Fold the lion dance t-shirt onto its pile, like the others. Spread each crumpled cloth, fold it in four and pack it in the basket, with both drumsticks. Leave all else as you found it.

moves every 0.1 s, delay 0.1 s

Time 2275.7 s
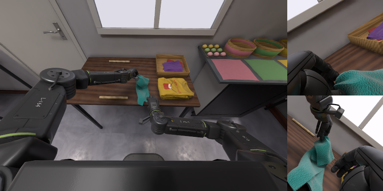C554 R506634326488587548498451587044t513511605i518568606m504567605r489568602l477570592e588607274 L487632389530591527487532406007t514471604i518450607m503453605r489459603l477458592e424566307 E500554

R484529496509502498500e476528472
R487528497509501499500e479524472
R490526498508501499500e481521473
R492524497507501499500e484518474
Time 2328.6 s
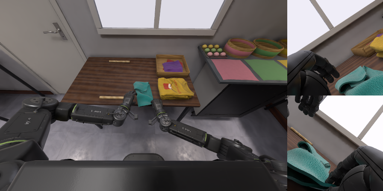C554 R515650340481574564488433574001t511526606i518539604m503539606r489538602l477540592e590615257 L486636337526578557489561422040t513487604i518434606m503434605r489434602l477433592e402584289 E500554

L515532481507501502500e516540482
L513530490e515535482
L511528498e513529484
L510524502e513522489
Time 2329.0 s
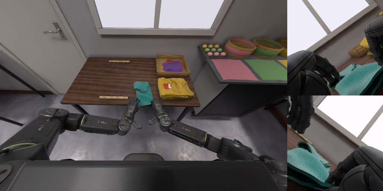C554 R515650340481574564488433574001t511526606i518539604m503539606r489538602l477540592e590615257 L491646332525574562487566426040t513487604i518434606m503434605r489434602l477433592e407596284 E500554

L506517503
hold
L501504500
hold
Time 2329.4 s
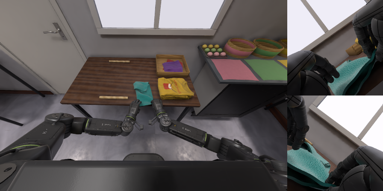C554 R515650340481574564488433574001t511526606i518539604m503539606r489538602l477540592e590615257 L493651333525574562487566426040t513487604i518434606m503434605r489434602l477433592e410602281 E500554

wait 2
L500501499
L500503500
L501505500
L501506501
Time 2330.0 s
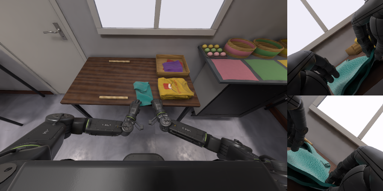C554 R515650340481574564488433574001t511526606i518539604m503539606r489538602l477540592e590615257 L493652333525574562487566426040t513487604i518434606m503434605r489434602l477433592e410602281 E500554

L501507501
L501507502
L501506503
L502506504
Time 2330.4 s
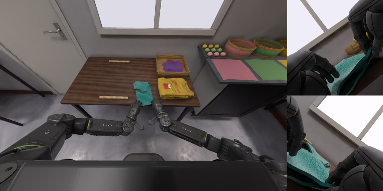C554 R515650340481574564488433574001t511526606i518539604m503539606r489538602l477540592e590615257 L493654334525574562487566427040t513487604i518434606m503434605r489434602l477433592e411603281 E500554

L502505505
L502504506
L501502506
L501501507
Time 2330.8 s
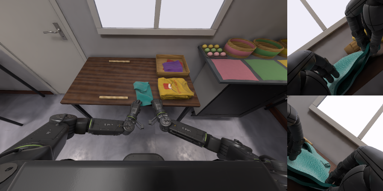C554 R515650340481574564488433574001t511526606i518539604m503539606r489538602l477540592e590615257 L494656335525574562487566426040t513487604i518434606m503434605r489434602l477433592e413604281 E500554

L501500507
L501500507
L501499507
L500498507
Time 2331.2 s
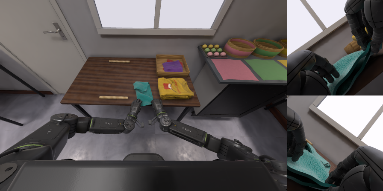C554 R515650340481574564488433574001t511526606i518539604m503539606r489538602l477540592e590615257 L494656338525574562487566426040t513487604i518434606m503434605r489434602l477433592e414604282 E500554

L500497507
L500495506
L500494505
L500493504
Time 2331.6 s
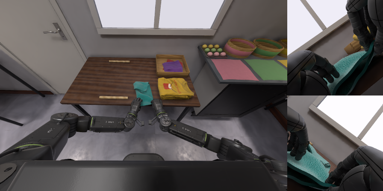C554 R515650340481574564488433574001t511526606i518539604m503539606r489538602l477540592e590615257 L494655340525574562487566426040t513487604i518434606m503434605r489434602l477433592e414603283 E500554

L500493504
L500492503
L500492502e499494505
L500492501
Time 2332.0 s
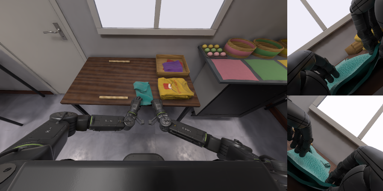C554 R515650340481574564488433574001t511526606i518539604m503539606r489538602l477540592e590615257 L494653341525574562487566426040t513487604i518434606m503434605r489434602l477433592e414602283 E500554

L500494500
L500496500
hold
hold
